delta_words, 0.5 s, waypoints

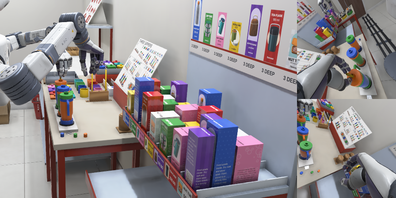R -218 308 1326, 0 100 0, 52 0 85, 24, tips 15 27 125, 24 66 125, 6 66 125, -10 40 66, -21 39 59. L -432 423 1740, 0 100 -1, -62 1 78, 17, tips 15 -31 124, 24 -62 125, 7 -63 125, -10 -41 63, -22 -39 58. Base. Camera 1471, 1 29 96, 100 -5 0

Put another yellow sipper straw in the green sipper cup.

R right 0 open 1t500500500i500500500m500500500r500500500l500500500 L right 1 up 21 away 1 tipaway 0 close 1t500499500i500501500m500500500r500500503l501500502
